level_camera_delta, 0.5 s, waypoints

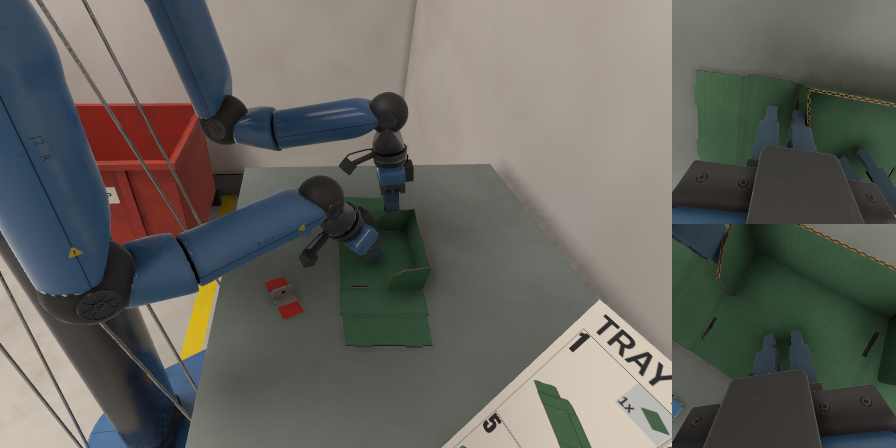R 84 524 593, 45 81 38, 65 0 -76, 17. L 135 500 707, 14 99 1, 2 1 -100, 16. Base. Camera 544, 2 61 79, 100 -3 0

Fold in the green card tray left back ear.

R499508500499500502500 L509509462500500485501 B500500500
